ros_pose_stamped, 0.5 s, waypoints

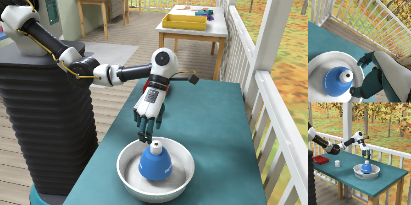R 527 -415 183, 0 0 -100, -37 -93 0, 61, tips 15 9 124, 24 85 125, 6 85 125, -10 40 66, -22 39 60. Base. Camera 564 -977 642, -5 85 -53, 100 8 2
pose: {position: {x: 0.5273, y: -0.4153, z: 0.1830}, orientation: {x: 0.982, y: -0.190, z: 0.000, w: 0.000}}
gripper: {position: 0.0613}
thumb: {thumb_x: 0.0149, thumb_y: 0.0088, thumb_z: 0.1244}
index: {index_x: 0.0236, index_y: 0.0848, index_z: 0.1254}
middle: {middle_x: 0.0059, middle_y: 0.0855, middle_z: 0.1254}
ring: {ring_x: -0.0101, ring_y: 0.0403, ring_z: 0.0661}
little: {little_x: -0.0216, little_y: 0.0392, little_z: 0.0596}
base: {forward: 0.0000, left: 0.0000, turn_left: 0.000}

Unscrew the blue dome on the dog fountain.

pose: {position: {x: 0.5397, y: -0.4228, z: 0.1455}, orientation: {x: 0.976, y: -0.219, z: -0.004, w: -0.001}}
gripper: {position: 0.0402}
thumb: {thumb_x: 0.0156, thumb_y: 0.0200, thumb_z: 0.1239}
index: {index_x: 0.0236, index_y: 0.0765, index_z: 0.1254}
middle: {middle_x: 0.0059, middle_y: 0.0779, middle_z: 0.1250}
ring: {ring_x: -0.0101, ring_y: 0.0403, ring_z: 0.0651}
little: {little_x: -0.0209, little_y: 0.0392, little_z: 0.0585}
